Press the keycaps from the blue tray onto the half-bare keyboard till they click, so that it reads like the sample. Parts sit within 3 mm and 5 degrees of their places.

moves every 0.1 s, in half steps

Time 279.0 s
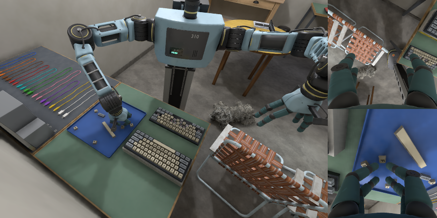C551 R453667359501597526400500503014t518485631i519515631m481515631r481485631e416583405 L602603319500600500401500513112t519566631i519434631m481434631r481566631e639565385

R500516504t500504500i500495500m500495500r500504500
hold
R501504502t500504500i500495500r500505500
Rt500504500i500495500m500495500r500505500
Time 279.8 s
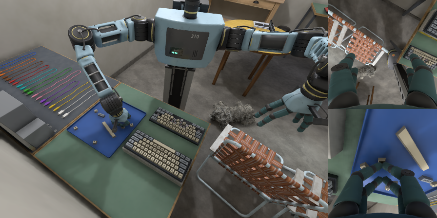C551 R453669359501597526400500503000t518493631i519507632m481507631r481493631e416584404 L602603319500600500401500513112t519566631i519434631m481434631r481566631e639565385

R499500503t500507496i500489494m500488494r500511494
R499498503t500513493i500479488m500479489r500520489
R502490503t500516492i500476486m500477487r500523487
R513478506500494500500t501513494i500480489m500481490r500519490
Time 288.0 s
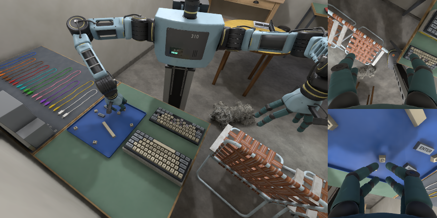C551 R444666382502597526400500507014t518485631i519515631m481515631r481485631e405584429 L602603319500600500401500513112t519566631i519434631m481434631r481566631e639565384

R500520504
R500516504t500505500i500495500m500495500r500505500
hold
R501504502t500505500i500495500m500495500r500505500
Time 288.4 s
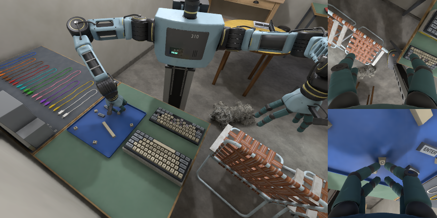C551 R443669382502596526400500507006t518489631i519511631m481511631r481489631e406585428 L602603319500600500401500513112t519566631i519434631m481434631r481566631e639565384

Rt500505500i500494500m500495500r500505500
Rt500505500i500495500m500495500r500505500
Rt500505500i500495500m500495500r500505500
Rt500503499i500494498m500495498r500505498
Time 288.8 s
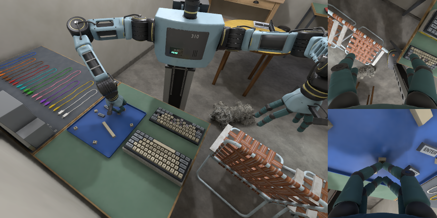C551 R444669382502597526400500507000t518493631i519507632m481507631r481494631e406585428 L602603319500600500401500513112t519566631i519434631m481434631r481566631e639565384

R499502503t500508495i500486493m500487493r500513493
Rt500514492i500478487m500479488r500521488
R499498503t500515492i500477486m500478487r500522487
R503492501
R513480499500494500500t500513494i500480489m500482490r500518490
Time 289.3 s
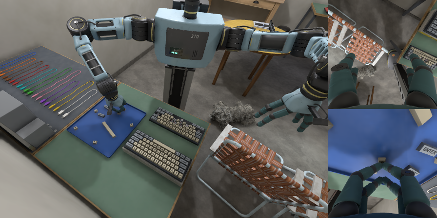C551 R444668382502597526400500507000t518493631i519506631m481505630r481495630e406585428 L602603319500600500401500513112t519566631i519434631m481434631r481566631e639565384

R530468496500488500500t501509496i500487493m500489494r500511494
R561466488500476500500t501507497i500489495m500491496r500509496
R589470480500466500500
R615476474500454500500t500507497
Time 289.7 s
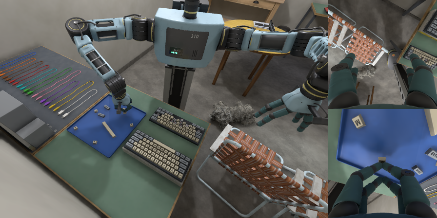C551 R455663380497597526400500491000t519493631i519506631m481506631r481494631e408583421 L602603320500600500401500513112t519566631i519434631m481434631r481566631e639565384

R634478469500448500500t500508497i500488494m500489495r500511495
R642482467500446500500t500509495i500486492m500487493r500513493
R644484467499446498500t500511495i500483491m500485492r500515492
R644486467499446498500t500512493i500481489m500483490r500517490e607492385
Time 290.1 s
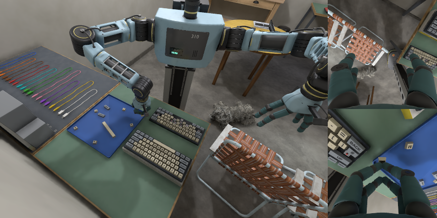C551 R480660373488596524409499459000t519493631i519506631m481506630r481495630e421582398 L602603319500600500401500513112t519566631i519434631m481434631r481566631e639565384

R645486465499446498500t500514493i500479488m500481489r500519489e621496395 Le498502497
R647490464501446497500t500515492i500477486m500479487r500521487e634500408
R648494465501444497500
R647494464498444497500
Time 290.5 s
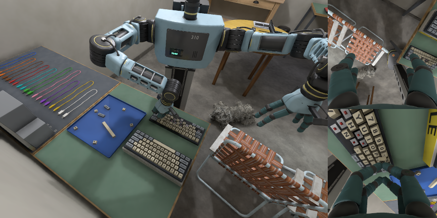C551 R505658366481596520428500431000t518493630i519506631m481505630r481495630e444581381 L602603319500600500401500513112t519566631i519434631m481434631r481566631e639566384

R641498465498446497500
R619504471498456497500
R590508478499466498500
R554508485499478498500
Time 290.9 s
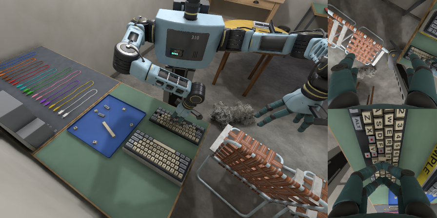C551 R526659361477596514448500415000t518493630i519506631m481505630r481495630e466584375 L602603319500600500401500513112t519566631i519434631m481434631r481566631e639566384

R525508491
R508510498
R500514500499498498500t500510495i500483491m500486492r500514492
R498512501t500507498i500489495m500491496r500509496
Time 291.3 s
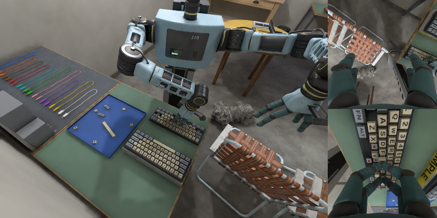C551 R528661360477596513451500413000t518493630i519506631m481506630r481495630e470586375 L602603319500600500401500513112t519566631i519434631m481434631r481566631e639566384

R498510501
Rt500507497m500491496
hold
hold
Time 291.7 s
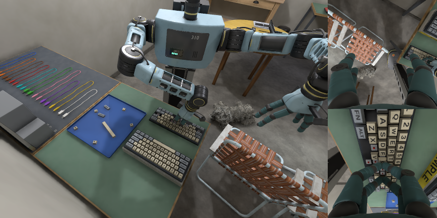C551 R528662360477596513451500413000t518493631i519507631m481506630r481494631e470586375 L602603319500600500401500513112t519566631i519434631m481434631r481566631e639566384

hold
hold
hold
R497498502
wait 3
R495506503
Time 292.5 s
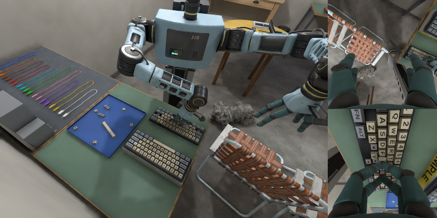C551 R528662360477596513451500413000t518493631i519507631m481506630r481494631e470586375 L602603319500600500401500513112t519566631i519434631m481434631r481566631e639566384

R495510503500498500500
R495514503
R497514502
R497516502
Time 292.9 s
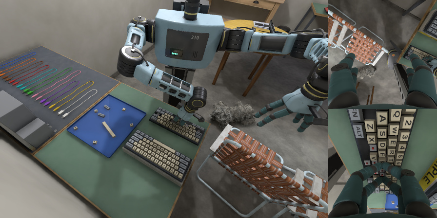C551 R527665360477596513452500412000t518493631i519507631m481506630r481494631e470587375 L602603319500600500401500513112t519566631i519434631m481434631r481566631e639566384

R498518504
R498518504
R496522505t500509496i500487493m500488494r500512494
R495522503500498500500t500510496i500484492m500486493r500514493
